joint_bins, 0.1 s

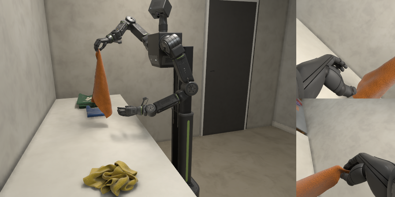R joints 150 44 -142 132 36 -32 84, 506 -108 1358, 50 7 -86, 68 58 45, 1, tips 14 37 103, 17 51 105, 6 51 106, -11 44 102, -23 46 92. L joints -28 5 -4 96 137 -27 -49, 384 106 980, 48 -88 -4, -88 -48 0, 52, tips 12 -7 105, 18 -72 106, 3 -72 105, -10 -73 102, -23 -75 92. Torso joints 934. Base. Camera 587 1440 1372, -27 -93 -24, -96 28 -2

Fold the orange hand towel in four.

134 124 122 124 144 144 106 0 128 128 128 128 128 128 128 128 128 128 128 128 128 128 128 128 128 128 128 128 128 128 167 128 128 128 128 128 128 128 128 128 128 128 128 128 128 128 128 128 128 128
